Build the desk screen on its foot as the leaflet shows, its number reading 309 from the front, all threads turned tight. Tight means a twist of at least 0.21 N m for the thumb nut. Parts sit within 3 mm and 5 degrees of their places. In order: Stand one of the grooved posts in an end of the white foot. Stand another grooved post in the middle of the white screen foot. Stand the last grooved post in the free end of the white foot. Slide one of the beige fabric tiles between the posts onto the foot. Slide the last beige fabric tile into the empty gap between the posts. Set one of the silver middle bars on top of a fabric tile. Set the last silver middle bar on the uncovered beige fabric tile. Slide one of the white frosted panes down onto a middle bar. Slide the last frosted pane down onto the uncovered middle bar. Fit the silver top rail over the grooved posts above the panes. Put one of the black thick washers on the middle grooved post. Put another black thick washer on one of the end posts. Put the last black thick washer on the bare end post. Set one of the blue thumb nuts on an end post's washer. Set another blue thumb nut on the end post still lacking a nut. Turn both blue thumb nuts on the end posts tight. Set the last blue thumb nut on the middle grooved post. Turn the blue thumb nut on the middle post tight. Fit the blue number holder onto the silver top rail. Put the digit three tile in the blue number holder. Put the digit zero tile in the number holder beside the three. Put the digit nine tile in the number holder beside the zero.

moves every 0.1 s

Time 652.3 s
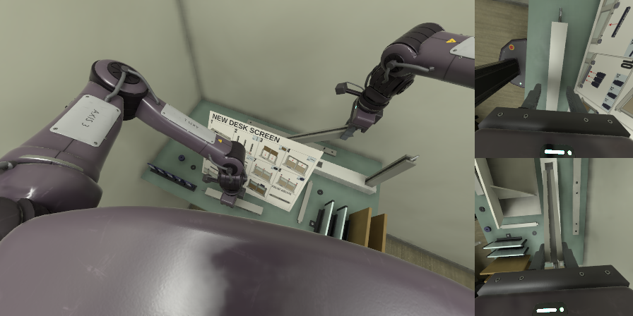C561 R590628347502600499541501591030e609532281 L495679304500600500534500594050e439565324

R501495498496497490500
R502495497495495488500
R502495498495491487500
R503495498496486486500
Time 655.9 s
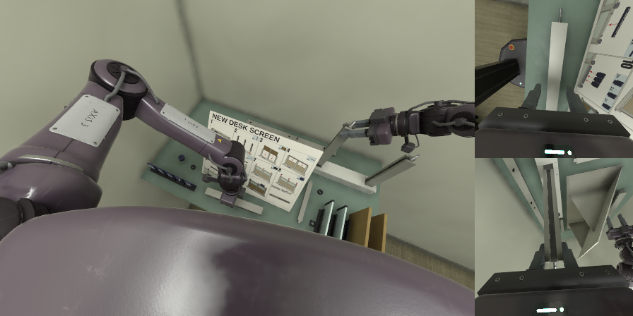C561 R588625348436569535452500412030e628545251 L495679304500600500534500594050e439565324

R498500498501492499500
R498499498500497499500
hold
hold
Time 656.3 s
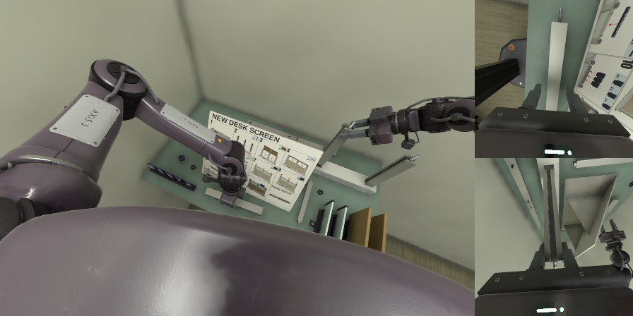C561 R587626348434569530459500409030e628545254 L495679304500600500534500594050e439565324

R499501498 L499502499
R500504499 L499506499
R500507499 L499512499
R499508499499501500500 L500518499
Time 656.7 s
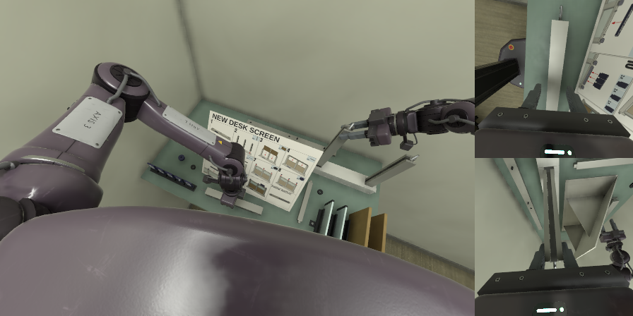C561 R588628348434569530459500409030e627545254 L495682304500600500534500594050e439567324

R499509498 L500520499e503518495
R499508498500500500500 L499520499e498520494
R499510498 L498517499e499516495
R498512498 L498512499500500500460
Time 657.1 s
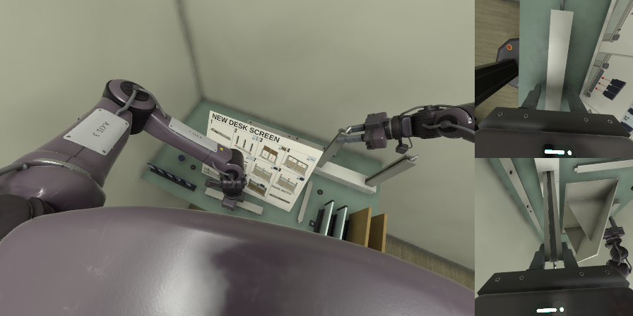C561 R588632348434569530458500409030e627547256 L495690304500600500534501594050e440574322

R499512499 L499506499501500500460
R499510499 L499503499500500500460
R499506499 L499501499
R498503498 L499500499500500499464
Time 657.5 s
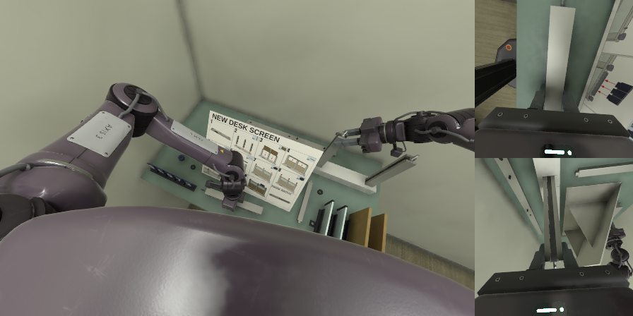C561 R588638348434569530458500409030e626549257 L495693304500600500533501594030e440575321

hold
hold
R499500499 L499499500500500500500
hold
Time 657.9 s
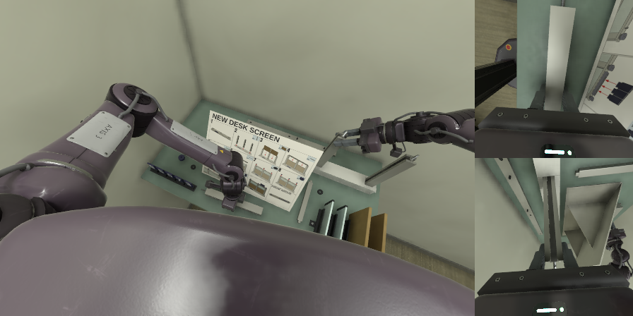C561 R588638348434569530458500409030e627549258 L495693304500600500534500594030e440576322

hold
hold
L499499499
R499501499500500500520
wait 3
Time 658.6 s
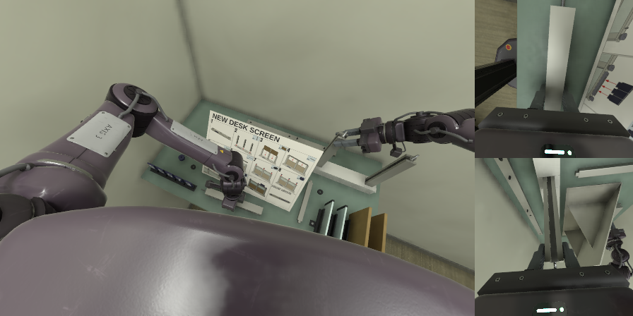C561 R588638348434569530458500409041e627549258 L495693304500600500534500594030e440576322

R498500499
hold
R499497498 L499498499
R499492498 L499493499500502499500
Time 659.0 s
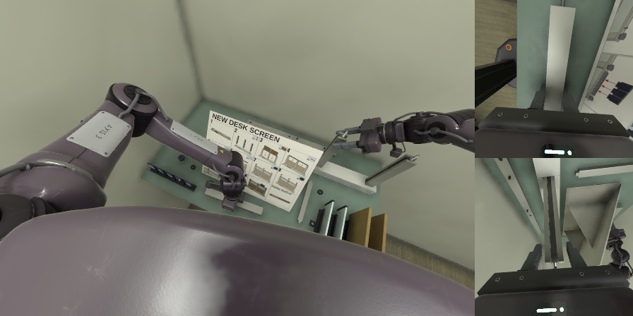C561 R588638348434569530458500409050e626549257 L495693304500600500534500594030e440575321

R498485498499501500500 L500486500500506499500
R495473497496503502500 L501474500500511498500
R492463495493506505505 L501462500500517496500
R486455491487511508500 L502453501500522495500e487464507
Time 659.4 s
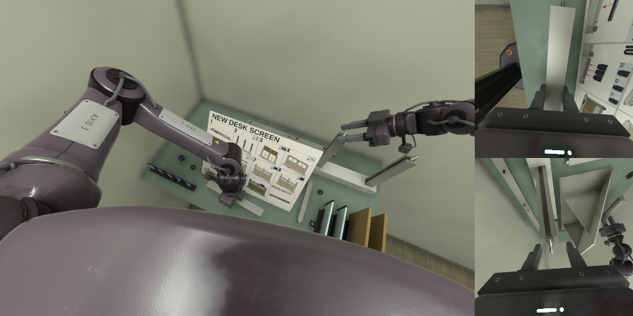C561 R586625346433568529452490413050e628546253 L496680304505600499553498585030e436568323

R480453486480515511500 L502448501500524495500e487458506
R474458482476517513500 L502446500501525495500e485459503
R469465477474519513500 L503446501501526494500e483461501
R464472472472519513500 L504447501502526494500e484462497
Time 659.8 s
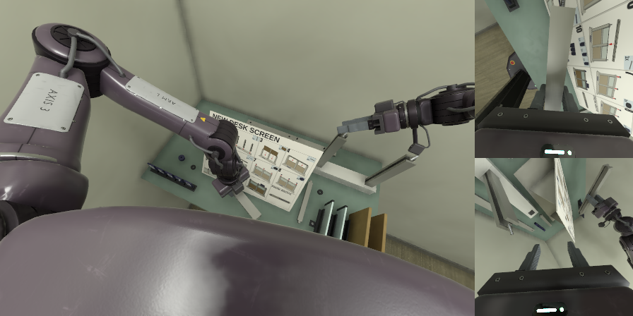C561 R576610340428565525438456435055e630544245 L498659305512599498578492562030e430550324

R461477467471519513500 L503449501502525494500e483463494
R461477465471519513500 L503456501503525494500
R464476466471518512500 L502466501504525494500
R470476470474516510500 L503476501504525494500
